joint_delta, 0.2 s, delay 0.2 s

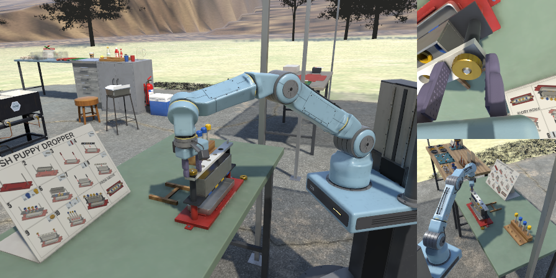R joints -11 51 2 52 -29 93 37, 706 140 184, -1 0 -100, 79 61 -1, 43. Torso joints 514. Camera 798 1012 596, -17 -93 -33, -98 19 -2

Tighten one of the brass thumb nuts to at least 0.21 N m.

R544477622558412470067500
